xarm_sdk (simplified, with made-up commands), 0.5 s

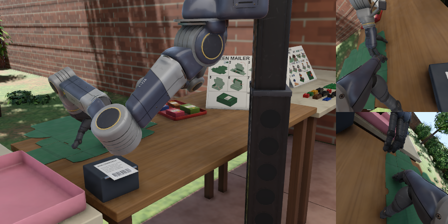R 417 -66 794, 6 0 -100, 84 55 5, 96, tips 15 -12 123, 21 106 124, 5 105 126, -12 107 121, -28 103 103. L 443 133 861, 3 18 -98, 19 96 19, 96, tips 15 36 106, 21 -130 107, 4 -130 108, -12 -131 104, -31 -125 83. Base. Camera -3 1048 1255, 19 -94 -28, -98 -19 -3
right.set_servo_cartesian([416.9, -65.8, 794.3, 177.3, 1.7, 123.0])
right.set_gripper_position(850)
right.move_thumb(14.6, -12.1, 122.9)
right.move_index(20.7, 105.6, 124.2)
right.move_middle(5.0, 104.7, 125.6)
right.move_ring(-12.1, 106.5, 121.3)
right.move_little(-27.8, 102.6, 103.2)
left.set_servo_cartesian([443.0, 132.8, 861.0, 169.2, -0.2, 168.8])
left.set_gripper_position(850)
left.move_thumb(15.2, 36.3, 106.0)
left.move_index(20.5, -129.9, 107.2)
left.move_middle(4.4, -130.1, 108.2)
left.move_ring(-12.0, -131.0, 104.4)
left.move_little(-30.7, -125.2, 83.2)
base.move(0.0, 0.0, 0.0)

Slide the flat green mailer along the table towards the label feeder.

right.set_servo_cartesian([419.3, -94.1, 813.5, 179.9, 1.6, 119.7])
right.move_thumb(14.6, -12.2, 122.9)
right.move_index(20.7, 105.8, 124.2)
right.move_middle(4.5, 104.3, 126.2)
right.move_ring(-12.1, 106.7, 121.2)
right.move_little(-28.2, 104.1, 102.5)
left.set_servo_cartesian([459.5, 136.2, 859.7, 170.1, 0.5, 181.3])
left.move_thumb(15.1, 23.1, 116.8)
left.move_index(21.0, -112.0, 120.9)
left.move_middle(4.4, -114.5, 121.1)
left.move_ring(-13.0, -114.9, 116.9)
left.move_little(-28.0, -110.1, 98.0)
base.move(0.1, 0.1, 0.0)
